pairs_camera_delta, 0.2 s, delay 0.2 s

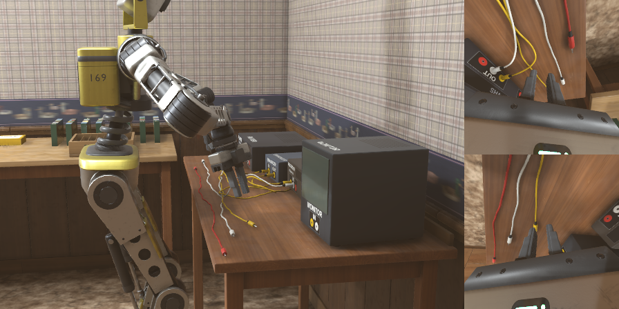R 25 99 1538, 31 95 7, 71 -28 65, 20. L -76 -28 2157, 12 87 48, -90 -10 42, 20. Base. Camera 489, -1 -98 -20

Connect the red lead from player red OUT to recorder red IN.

R: position x=-17 y=+24 z=-98 rotation rx=-1.7 ry=+13.1 rz=+4.5 | L: position x=-28 y=+6 z=-7 rotation rx=-0.5 ry=-12.5 rz=-3.5 | base forward=+0 left=+0 turn_left=+0.0
